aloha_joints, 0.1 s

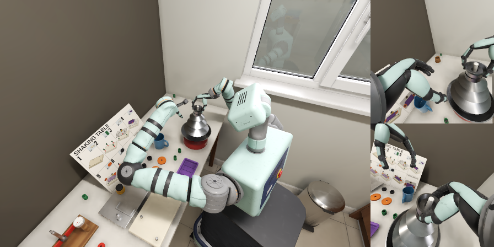R joints 61 41 -3 130 113 -133 112, 459 -122 274, -1 46 -89, 99 15 7, 40, tips 14 9 104, 17 61 105, 5 60 104. L joints 92 55 -44 113 104 -83 98, 488 7 314, -13 -51 -85, -96 29 -3, 61, tips 13 -2 105, 18 -76 106, 4 -76 105. Torso joints 185. Base. Camera -19 501 898, 49 -54 -69, -73 -68 0
[1.608, 0.965, -0.773, 1.973, 1.824, -1.451, 1.704, 0.76, 0.013, -0.002, 0.105, 0.018, -0.076, 0.106, 0.004, -0.076, 0.105, 1.058, 0.716, -0.058, 2.266, 1.973, -2.321, 1.959, 0.49, 0.014, 0.009, 0.104, 0.017, 0.061, 0.105, 0.005, 0.060, 0.104, 0.185, 0.000, 0.000, 0.000]

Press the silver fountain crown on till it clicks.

[1.610, 0.964, -0.773, 1.970, 1.825, -1.452, 1.703, 0.76, 0.013, -0.002, 0.105, 0.018, -0.076, 0.105, 0.004, -0.076, 0.105, 1.060, 0.704, -0.053, 2.265, 1.982, -2.345, 1.970, 0.31, 0.016, 0.049, 0.092, 0.016, 0.038, 0.097, 0.004, 0.046, 0.100, 0.185, 0.000, 0.000, -0.001]
